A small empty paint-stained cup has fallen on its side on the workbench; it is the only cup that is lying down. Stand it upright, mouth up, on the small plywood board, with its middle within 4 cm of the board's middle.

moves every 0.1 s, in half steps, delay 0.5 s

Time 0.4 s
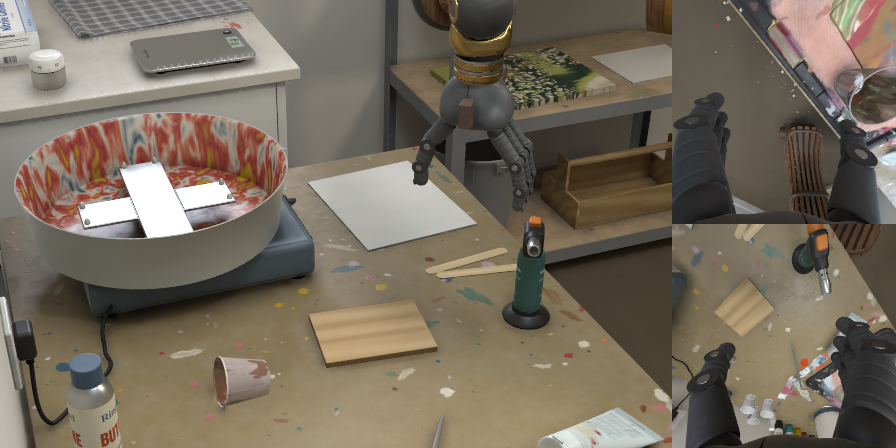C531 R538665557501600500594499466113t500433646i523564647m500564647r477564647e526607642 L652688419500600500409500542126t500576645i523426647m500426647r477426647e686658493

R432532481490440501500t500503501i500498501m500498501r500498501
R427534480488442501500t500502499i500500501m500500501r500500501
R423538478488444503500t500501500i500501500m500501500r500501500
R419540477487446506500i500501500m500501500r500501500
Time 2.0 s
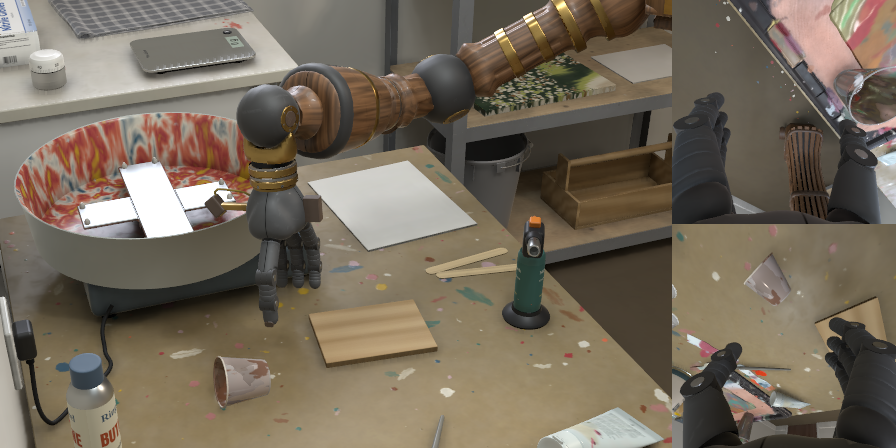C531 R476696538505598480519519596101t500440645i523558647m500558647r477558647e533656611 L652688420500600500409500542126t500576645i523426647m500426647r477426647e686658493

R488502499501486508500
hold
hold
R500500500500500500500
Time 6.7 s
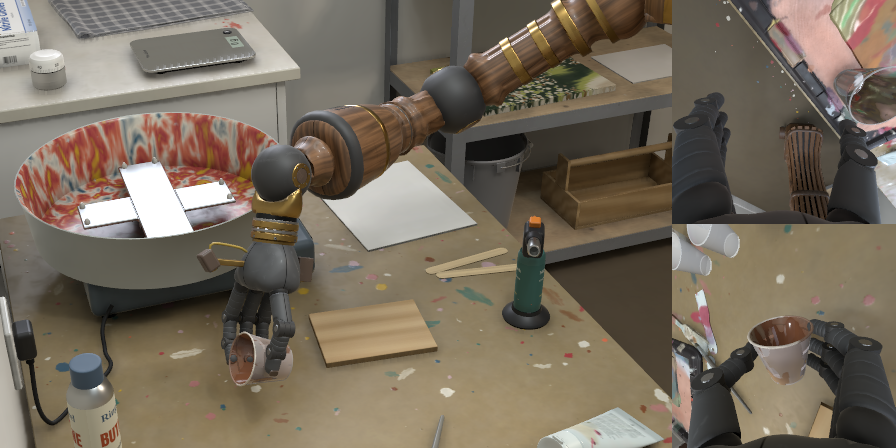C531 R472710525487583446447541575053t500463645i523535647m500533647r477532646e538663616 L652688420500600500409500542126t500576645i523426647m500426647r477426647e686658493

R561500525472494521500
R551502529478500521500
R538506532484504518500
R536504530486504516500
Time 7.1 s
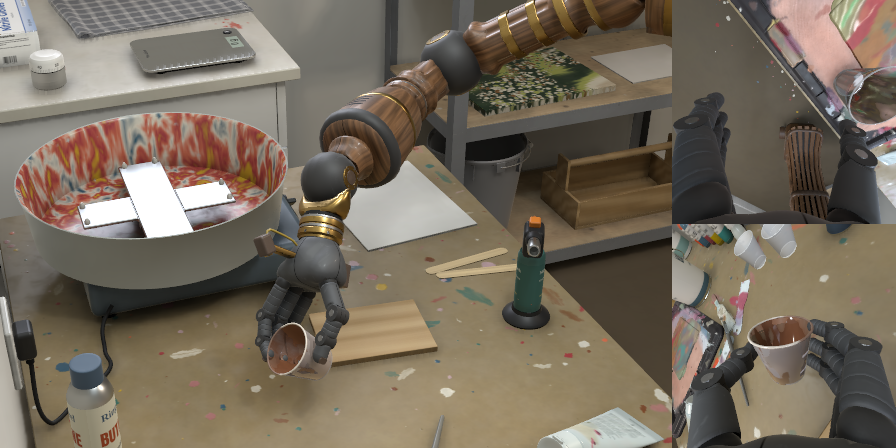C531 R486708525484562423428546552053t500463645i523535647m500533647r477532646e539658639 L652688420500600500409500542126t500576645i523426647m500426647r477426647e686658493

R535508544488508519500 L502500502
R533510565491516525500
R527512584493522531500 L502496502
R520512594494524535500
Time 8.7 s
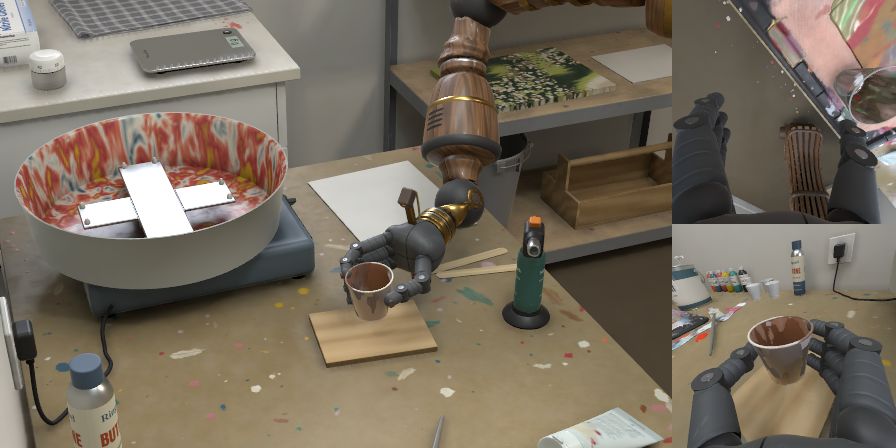C531 R507713566441514421421507561052t500463645i523535647m500533647r477532646e552643672 L652688420500600500409500542126t500576645i523426647m500426647r477426647e686658493

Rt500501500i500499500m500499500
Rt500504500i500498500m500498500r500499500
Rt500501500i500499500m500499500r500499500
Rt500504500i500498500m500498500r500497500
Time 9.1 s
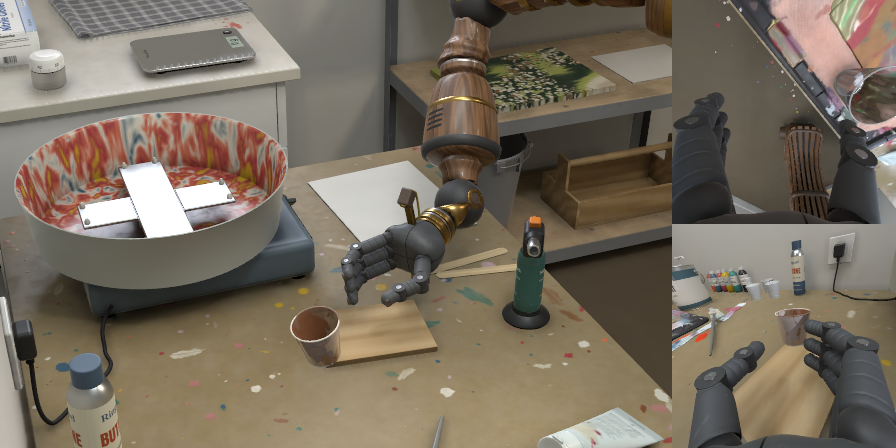C531 R507713566441514421421507561045t500468645i523531646m500531647r477531646e552644672 L652688420500600500409500542126t500576645i523426647m500426647r477426647e686658493

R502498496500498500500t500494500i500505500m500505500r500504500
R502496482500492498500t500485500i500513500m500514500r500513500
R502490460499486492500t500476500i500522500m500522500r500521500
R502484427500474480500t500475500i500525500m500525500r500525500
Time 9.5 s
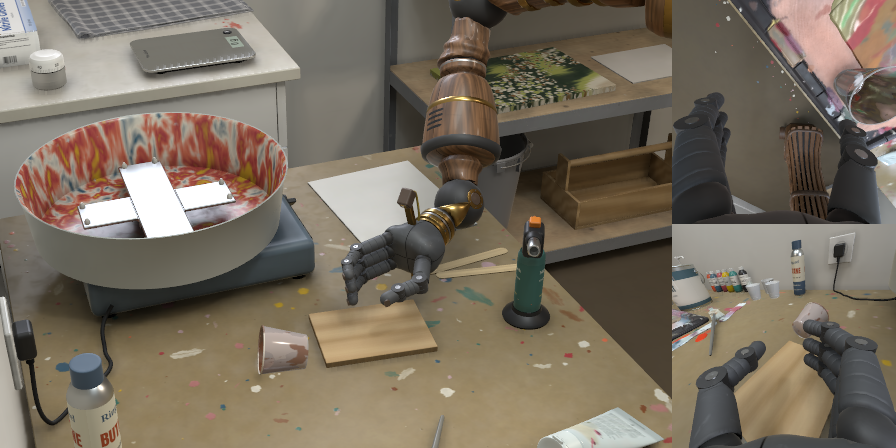C531 R507713566441514421421508561042t500470645i523530647m500529647r477531647e552644672 L652688420500600500409500542126t500576645i523426647m500426647r477426647e686658493

R505480401503466470500t500480500
R504480393510466461500
R501480401515472454500
R493482422521482451500
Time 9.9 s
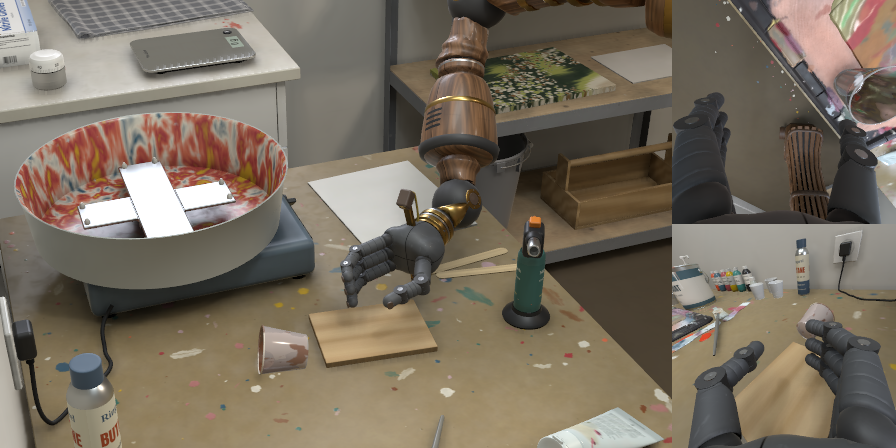C531 R507712563444515418419509557054t500464645i523536647m500536647r477536647e552643671 L652688420500600500409500542126t500576645i523426647m500426647r477426647e686658493

R488484445523492455500
R490488467520498466500 L500496502
R490492481516502478500 L502500500
R489496487512506485500
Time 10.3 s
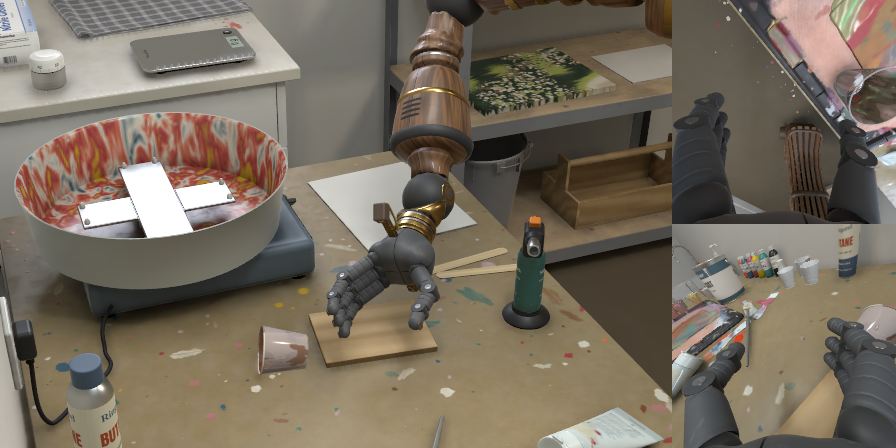C531 R509709542470529409412528538097t500442645i523557647m500557647r477557647e542639662 L652688419500600500409500542126t500576645i523426647m500426647r477426647e686658493

R491496489510506485500
R491494491510504485500
R485492492516510478500
R475488493523518467500 L500498500
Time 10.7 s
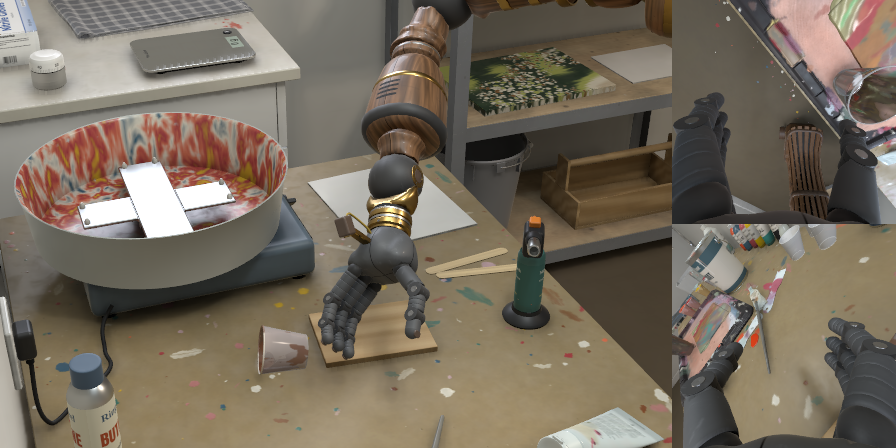C531 R507706531487549414422548540099t500441645i523558647m500557647r477558647e536637655 L652688420500600500409500542126t500576645i523426647m500426647r477426647e686658493

R469486493528522463500
R470484497530524462500 L502498502
R466486504531526466500 L498498502
R463490508531526470500
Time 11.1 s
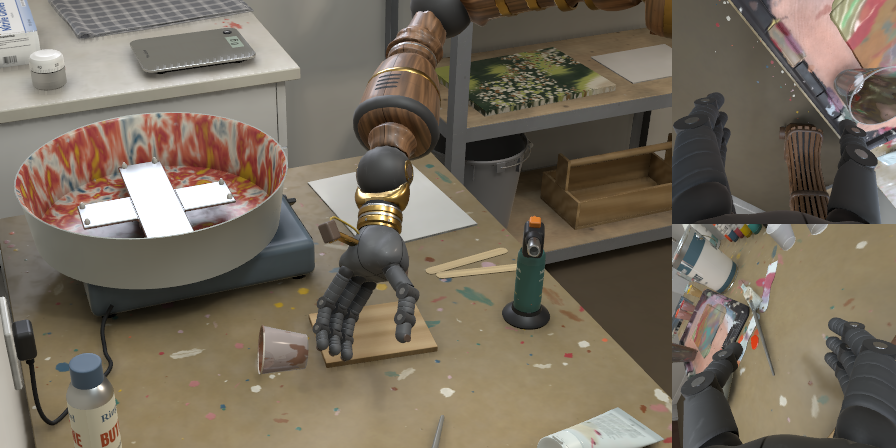C531 R505705529490558419429553547099t500441645i523558647m500557647r477558647e536640652 L652688420500600500409500542126t500576645i523426647m500426647r477426647e686658493

R459492509533524474500 L496500498
R455494511538522480500 L498500498
R448498522543518485500
R440500537549514489500
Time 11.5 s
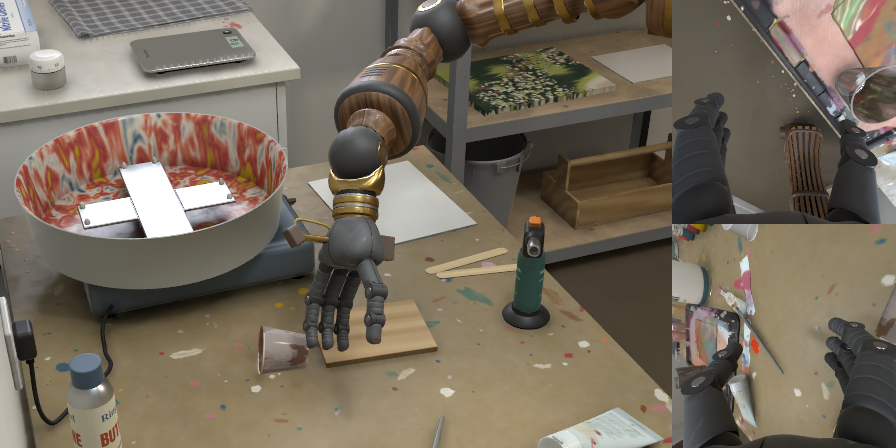C531 R498703528496576435454556569099t500441645i523558647m500557647r477558647e535647645 L653688420500600500409500542126t500576645i523426647m500426647r477426647e687658493

R441502547551508492500
R446502556550502497500
R460502553540500498500 L500500502
R474500539526498499500 L502498504
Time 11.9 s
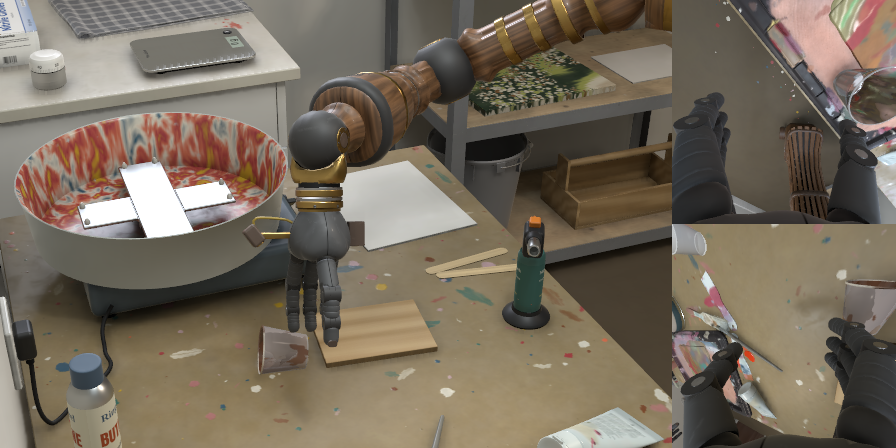C531 R489702530501590457478542588099t500441645i523558647m500557647r477558647e536657629 L652688419500600500409500542126t500576645i523426647m500426647r477426647e686658493

R487500526514498502500
R497500508
hold
hold
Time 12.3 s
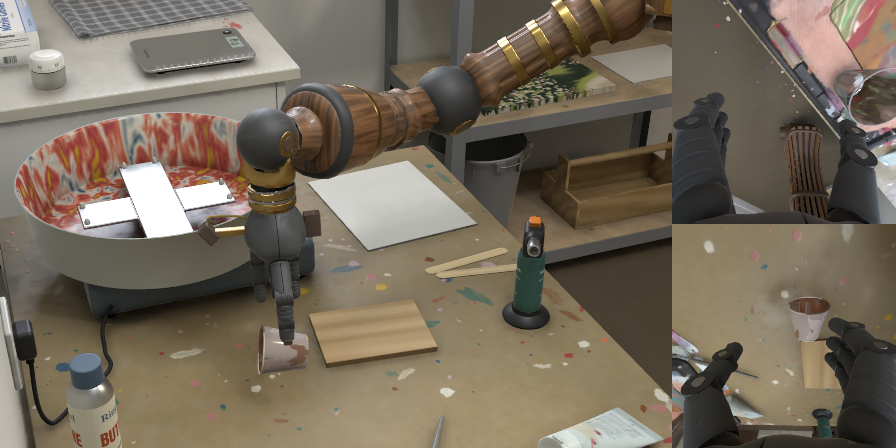C531 R476702541505600492485509598099t500441645i523558647m500557647r477558647e535658607 L652688419500600500409500542126t500576645i523426647m500426647r477426647e686658493

R500502500t500501500i500499500m500499500
R498516504500500498500t500506500i500491500m500491500r500491500
R499534508500500496500i500490500m500490500r500490500
R501556508502502496500t500504500i500495500m500495500r500495500
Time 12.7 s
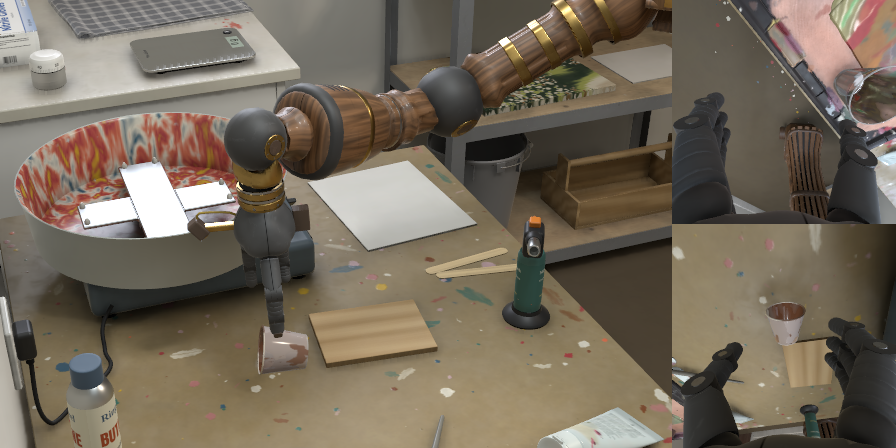C531 R474702546505600501484500599099t500441645i523558647m500557647r477558647e535657602 L652688420500600500409500542126t500576645i523426647m500426647r477426647e686658493

R501572508501504494500i500496500m500496500r500496500 L498498500
R503568506t500501500
R505552506t500502500r500497500
R504536504t500504500 L500498502
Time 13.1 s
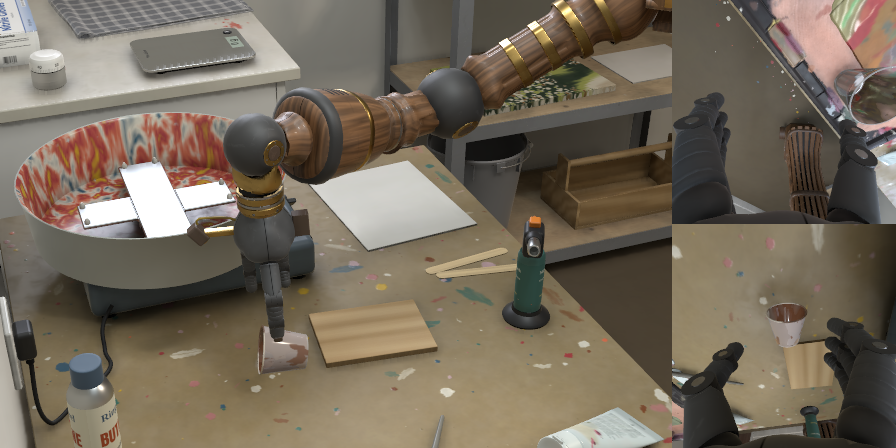C531 R474705546506600501484500599093t500443645i523554647m500554647r477554647e535657601 L653688420500600500409500542126t500576645i523426647m500426647r477426647e686658493

R500524502t500502500r500499500 L498500500
Rt500505500i500497500m500497500r500498500
Rt500501500i500499500m500499500r500499500
R500498502t500505500i500498500m500498500r500498500
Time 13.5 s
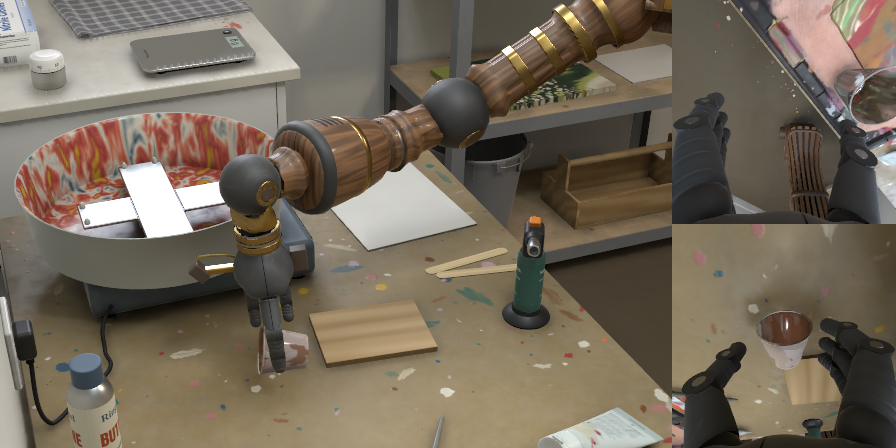C531 R474719547509600501486500599085t500445645i523548647m500548647r477549647e537660599 L653688420500600500409500542126t500576645i523426647m500426647r477426647e686658493

Rt500502500i500501500m500501500r500501500
Rt500504500i500496500m500496500r500496500
Rt500511500i500488500m500488500r500488500
R502500498t500511500
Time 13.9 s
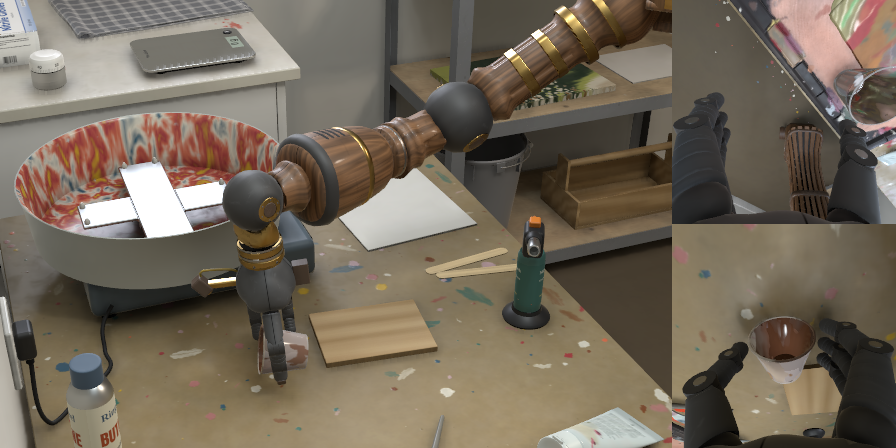C531 R474724547509600501486500599081t500449645i523547647m500547647r477547647e538661598 L652688419500600500409500542126t500576645i523426647m500426647r477426647e686658493

Rt500510500i500488500m500488500r500488500
Rt500510500i500494500m500494500r500494500
R500498500t500510500i500495500m500495500r500495500 L500498500
Rt500500499i500499500m500499500r500499500
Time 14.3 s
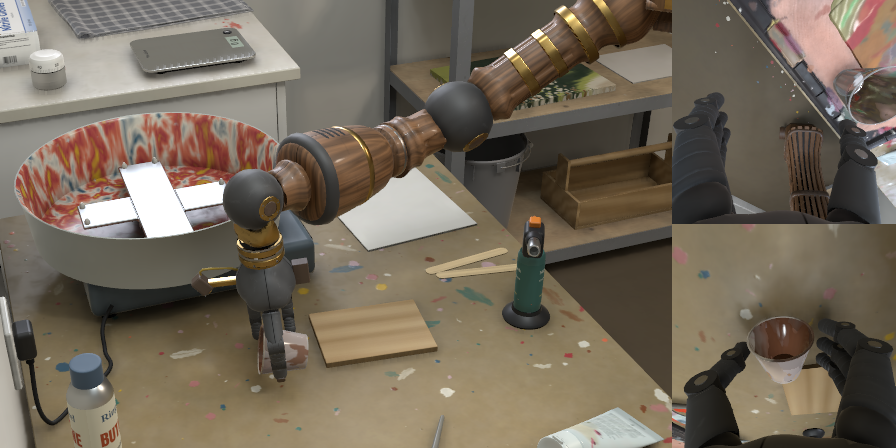C531 R474723548509600501486500599076t500452645i523545647m500545647r477546647e538661598 L652688420500600500409500542126t500576645i523426647m500426647r477426647e686658493

R500498502t500502499i500497499m500497499r500499499 L500498502
R500498498m500496499r500499499 L502500500
R500500496t500504499i500496499r500498499
Ri500497500
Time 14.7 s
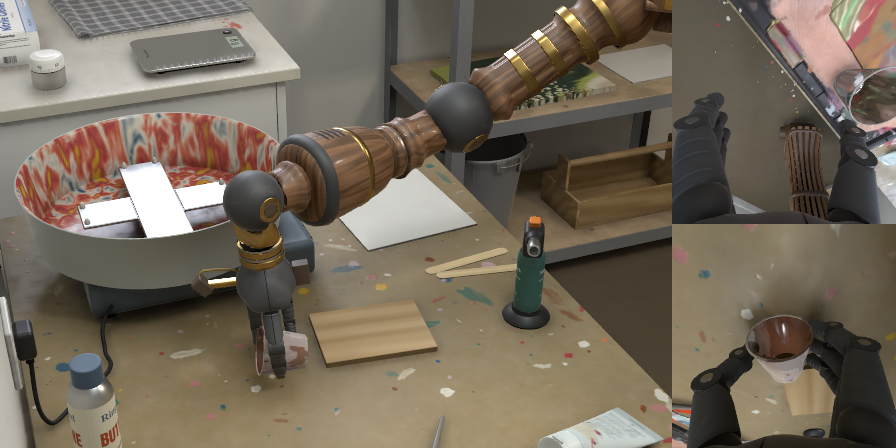C531 R474724548509600501486500599054t500462646i523534647m500534647r477533647e538661598 L652688419500600500409500542126t500576645i523426647m500426647r477426647e686658493

Rr500499500
R500498502
R502496500
R510486495496498496500 L500500500
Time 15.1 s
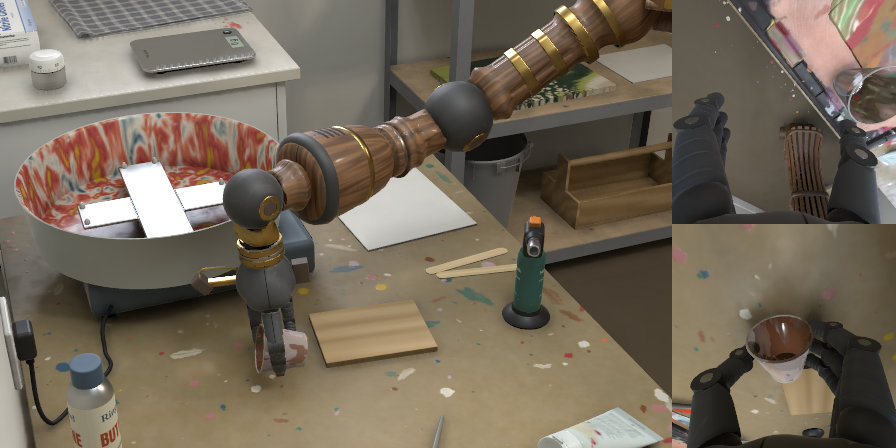C531 R474723548509600501486500599054t500462645i523533646m500533646r477532646e538661598 L652688420500600500409500542126t500576645i523426647m500426647r477426647e686658493

R519474488487496491500 L500500500
R528456479475492489500
R535446474463488492500
R532452478454480503500
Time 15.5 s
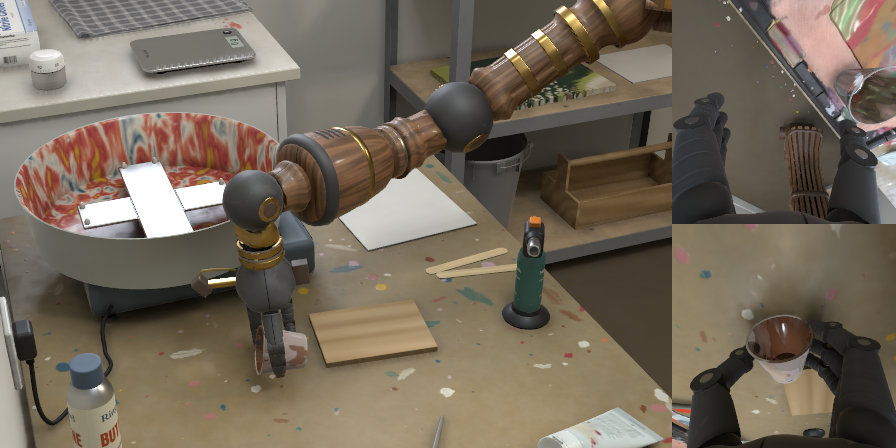C531 R474723547509600501486500599053t500462645i523533647m500533646r477531646e538661598 L652688420500600500409500542126t500576645i523426647m500426647r477426647e686658493

R527466485449476514500 L502496502
R525480485450478522500
R525490485454480525500 L498500498
R527496485458484525500
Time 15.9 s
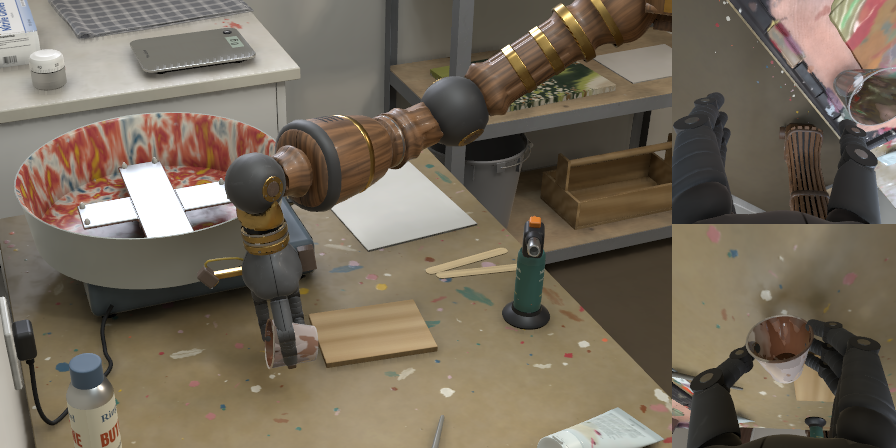C531 R479717543514598488482514597053t500462645i523533647m500533646r477531646e537661603 L652688419500600500409500542126t500576645i523426647m500426647r477426647e686658493

R531498487463486526500 L498500500
R537500488465486526500
R539500492467488526500
R542500495469492526500
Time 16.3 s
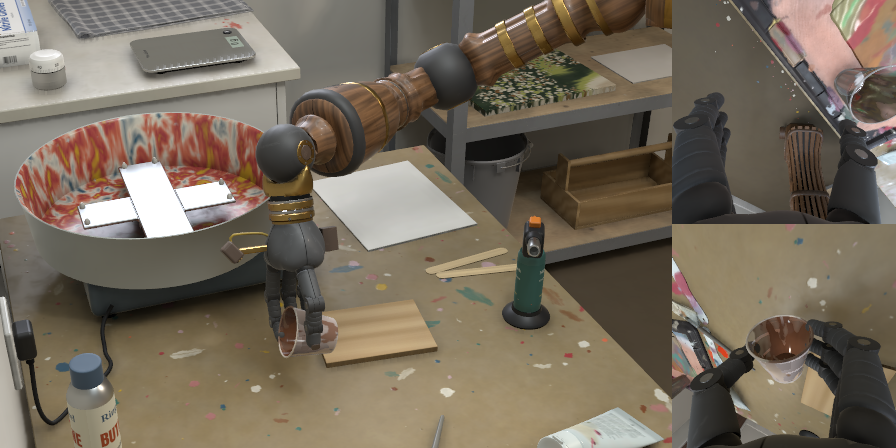C531 R485710538508590457463543582053t500462645i523533647m500533646r477531646e536658626 L653688420500600500409500542126t500576645i523426647m500426647r477426647e686658493

R544502499470494523500 L504500500
R543502503472496523500
R542502512475498527500
R539502522477502529500
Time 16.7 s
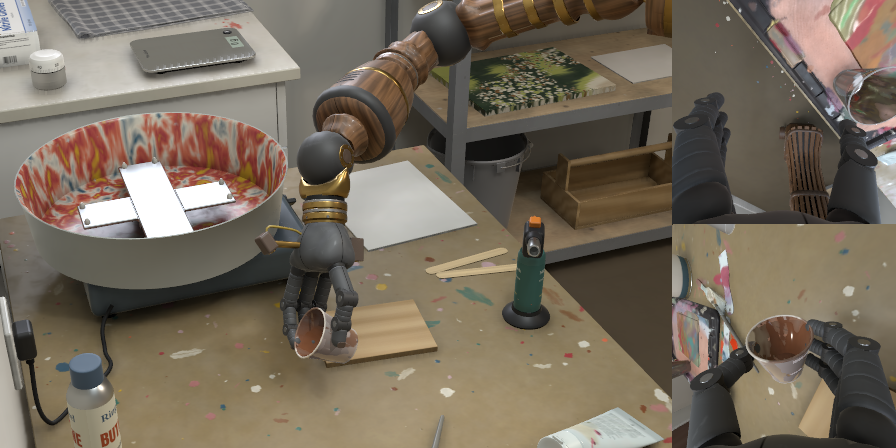C531 R492710535498575434445554564053t500462645i523533647m500533646r477531646e535648644 L652688420500600500409500542126t500576645i523426647m500426647r477426647e686658493

R536502530479506528500
R532500539481508530500
R527498547485510532500
R521498560490514535500
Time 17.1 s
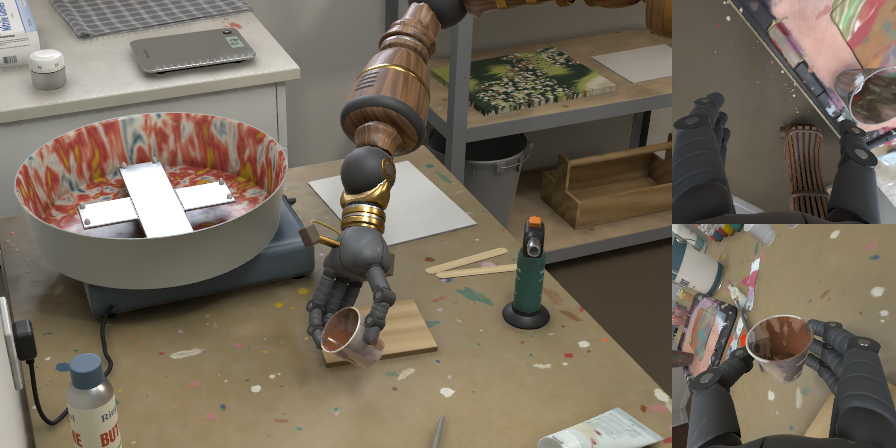C531 R501710535488558420433555550053t500462645i523533647m500533646r477531646e534636652 L653688419500600500409500542126t500576645i523426647m500426647r477426647e686658493

R514498569494516537500 L500498502
R504500572500516540500
R494504573507516544500
R487508568510516539500 L502498500
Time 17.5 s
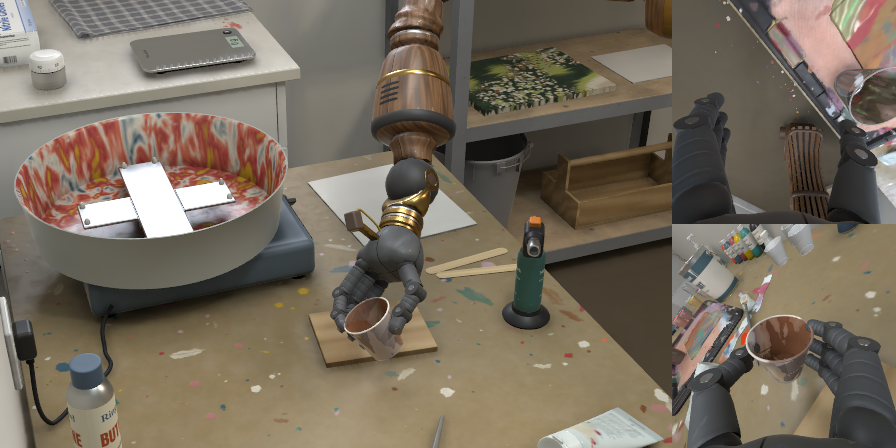C531 R508710543473542413423545546053t500462645i523533647m500533646r477531646e532626654 L652688419500600500409500542126t500576645i523426647m500426647r477426647e686658493

R489512547511510527500
R493510525508506515500
R495506509
R498502502 L498502500
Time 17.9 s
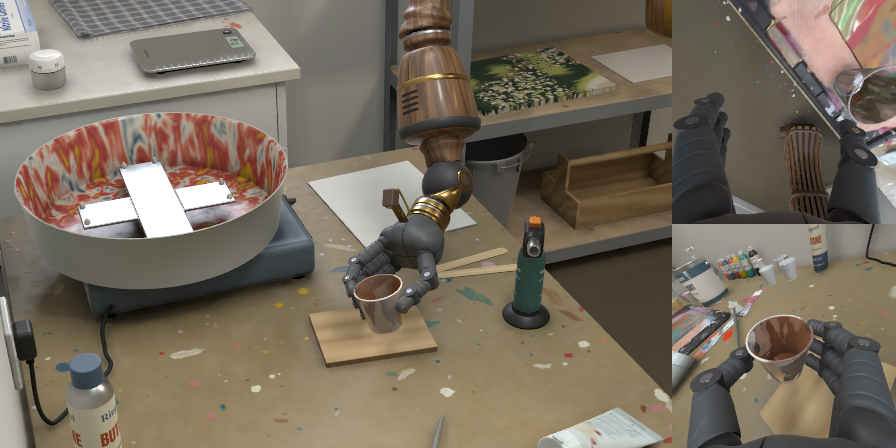C531 R510710558453529417419522554053t500462645i523533647m500533646r477531646e532622654 L652688420500600500409500542126t500576645i523426647m500426647r477426647e686658493

R500500502500500500500
hold
R500502500 L500498500
R498514500500500502500
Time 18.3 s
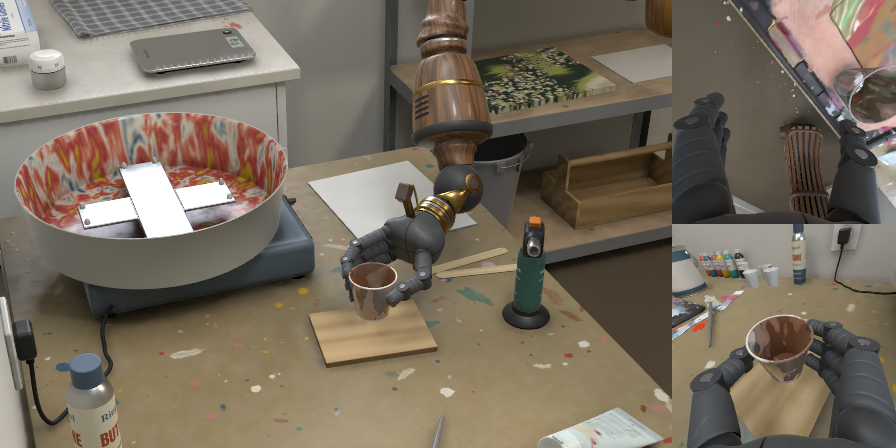C531 R507713567442525422421504561053t500462645i523533647m500533646r477531646e540630664 L652688420500600500409500542126t500576645i523426647m500426647r477426647e686658493

R500526500
R502530500 L502498502
R502526504
R502516502502500500500
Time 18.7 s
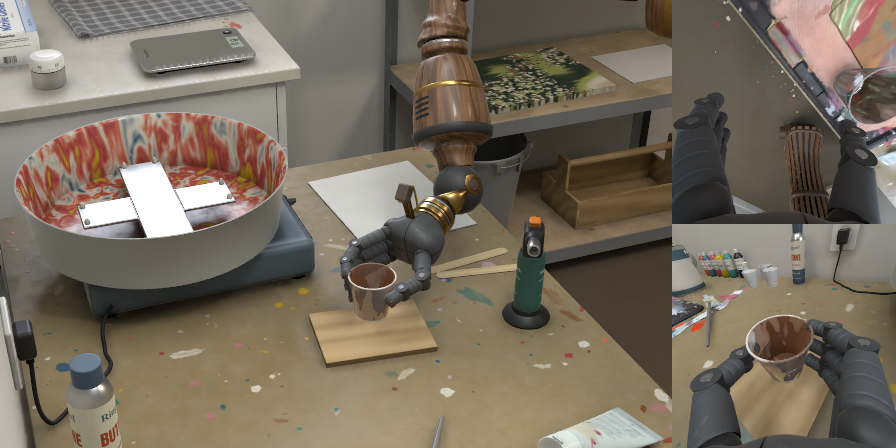C531 R507713567442525422421504561053t500462645i523533647m500533646r477531646e541630665 L652688420500600500409500542126t500576645i523426647m500426647r477426647e686658493

R500510500 L498502498
L498502498
hold
hold
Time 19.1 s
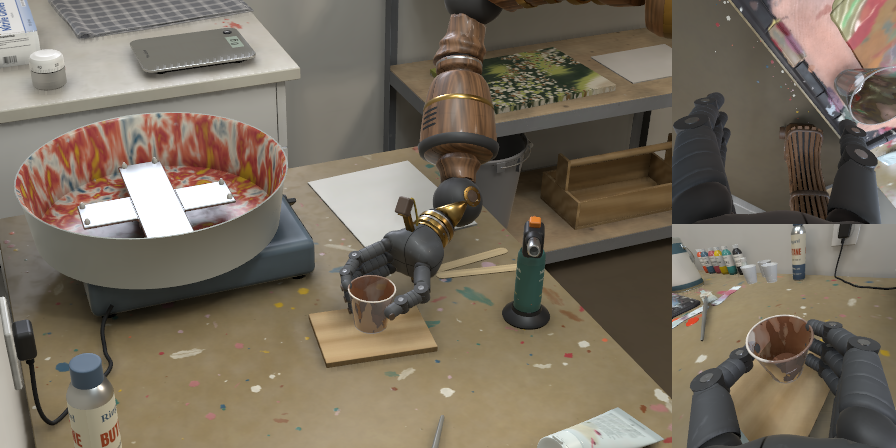C531 R507718567442524422421503561053t500462645i523533647m500533646r477531646e550642671 L653688420500600500409500542126t500576645i523426647m500426647r477426647e686658493

hold
R500500500
R500500498t500503500m500498500r500499500
Rt500501500i500499500m500499500
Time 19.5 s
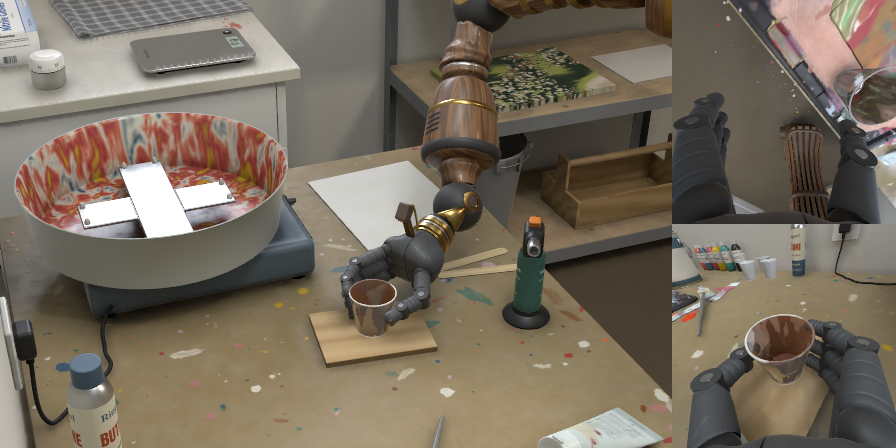C531 R507720567442525423421503561052t500463645i523532647m500532646r477531646e554645672 L652688419500600500409500542126t500576645i523426647m500426647r477426647e686658493

R502498502t500499500i500501500m500501500r500501500
Rt500498500i500502500m500502500r500502500
Rt500496500i500504500m500504500r500504500
R500498500t500495500i500505500m500505500r500505500
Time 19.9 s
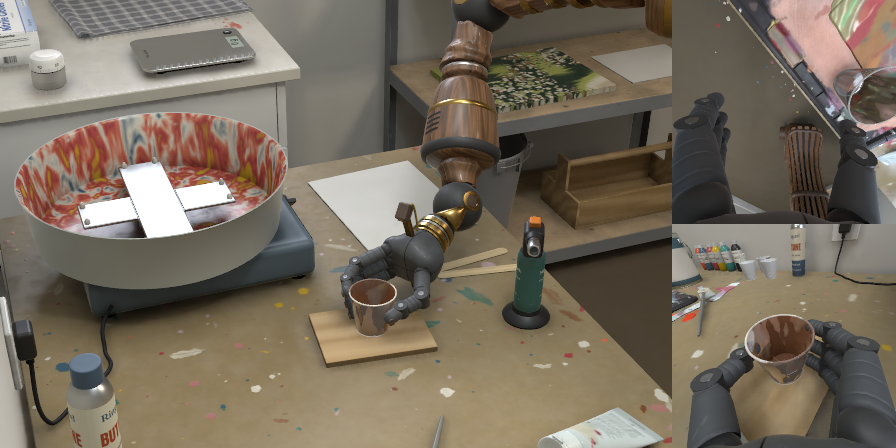C531 R507720567442525423420503561052t500463645i523532647m500532646r477531646e554645672 L652688420500600500409500542126t500576645i523426647m500426647r477426647e686658493

R500494502t500489500i500513500m500513500r500514500
R502486502496500502500t500482500i500520500m500520500r500521501
R502474504491500507500t500479500i500525500m500522500r500522500
R505450506483500512500m500518500r500518500 L500498502
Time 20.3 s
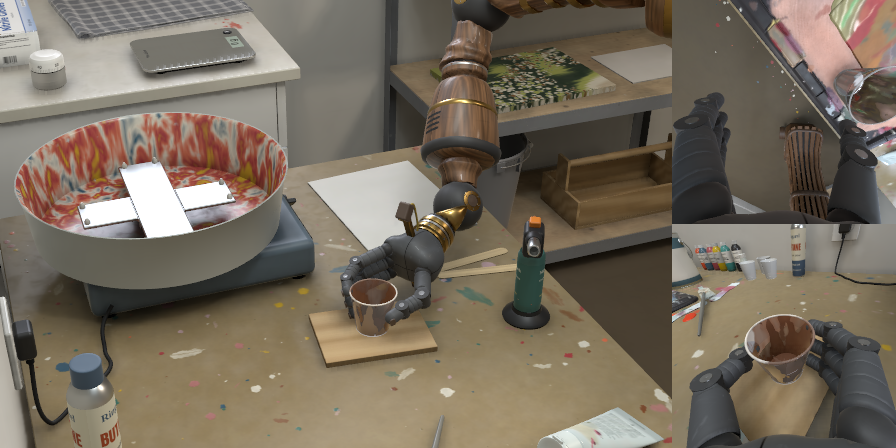C531 R507720567442525423420503561054t500461645i523534647m500534646r477532646e554645672 L652688420500600500409500542126t500576645i523426647m500426647r477426647e686658493

R506426503478500519500t500488500m500511500r500512500 L502500500
R510416501472500523500r500507500
R514414500468500524500t500496500 L502500498
R514430500472500519500
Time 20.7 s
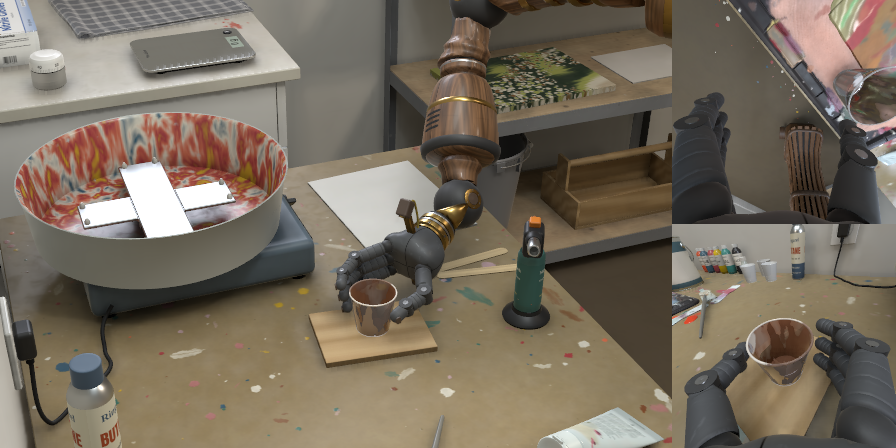C531 R507718568441523422421503561081t500450645i523548647m500548647r477547647e553644672 L652688420500600500409500542126t500576645i523426647m500426647r477426647e686658493

R512454501480500516500t500499500
R506476501489500509500
R500492504
Rt500501500
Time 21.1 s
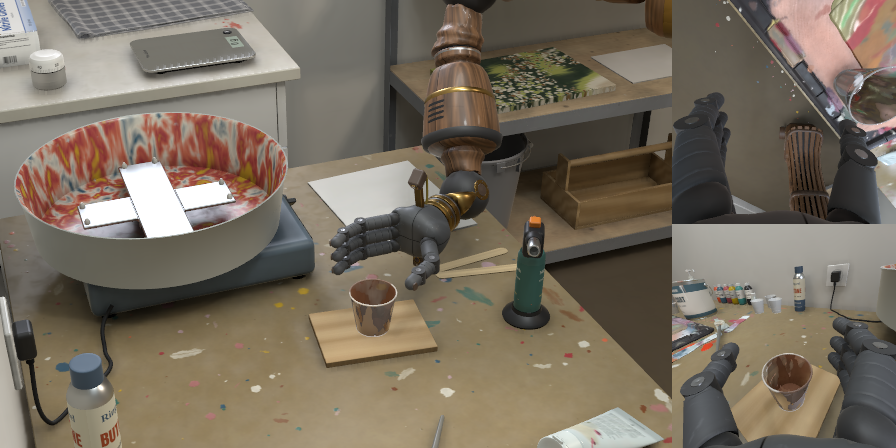C531 R509702568440501420420503560109t500436645i523563647m500562647r477562647e548637671 L652688420500600500409500542126t500576645i523426647m500426647r477426647e686658493

hold
hold
hold
hold
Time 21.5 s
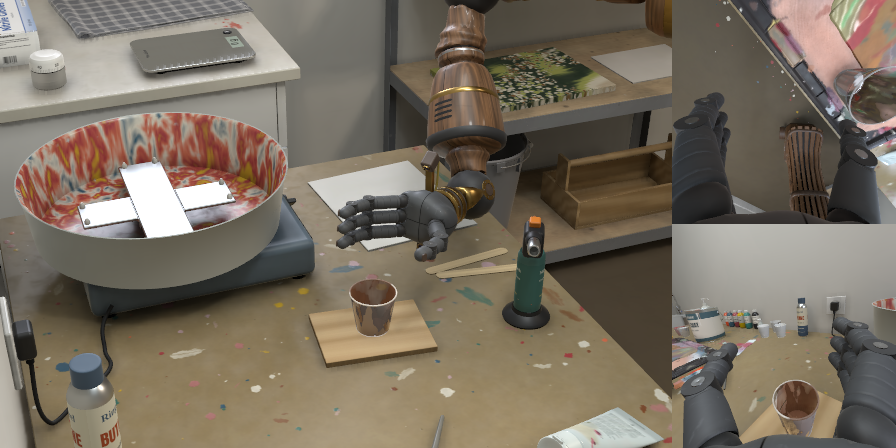C531 R511693568441486421420503559110t500435645i523563647m500562647r477563647e549638671 L652688420500600500409500542126t500576645i523426647m500426647r477426647e686658493

R500500500
R502498502
hold
hold
hold
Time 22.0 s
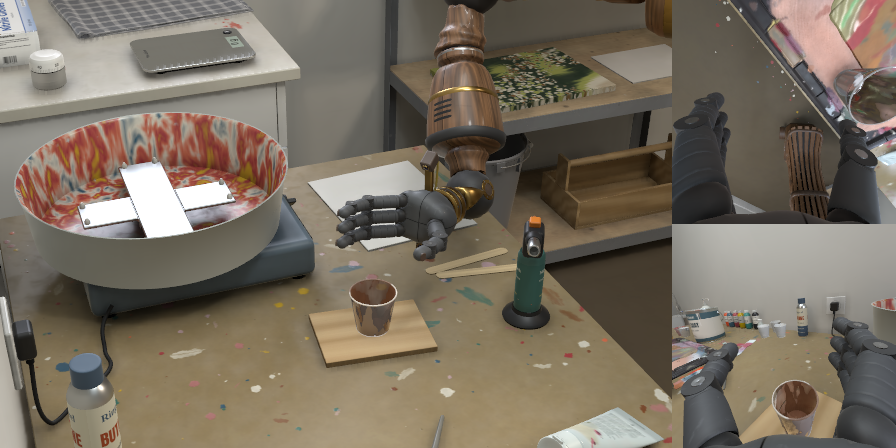C531 R511693568441486421420503560109t500436645i523563647m500562647r477563647e549637671 L652688419500600500409500542126t500576645i523426647m500426647r477426647e686658493

hold
hold
hold
hold
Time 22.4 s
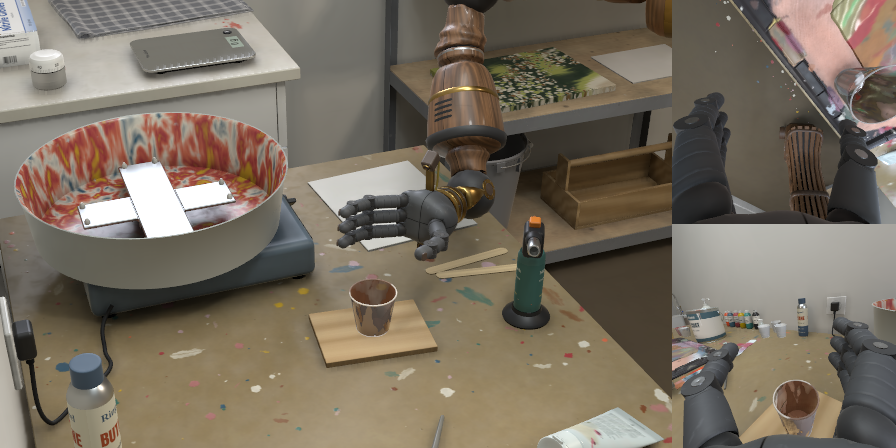C531 R511693568441485421420503559109t500436645i523563647m500562647r477563647e549637671 L653688420500600500409500542126t500576645i523426647m500426647r477426647e686658493

L500500500
hold
hold
hold
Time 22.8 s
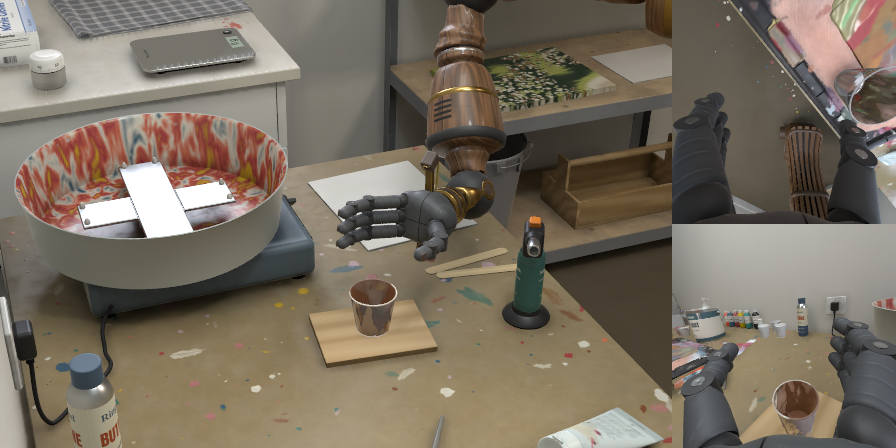C531 R511693568441486421420503559109t500436645i523563647m500562647r477563647e549637671 L652688420500600500409500542126t500576645i523426647m500426647r477426647e686658493

hold
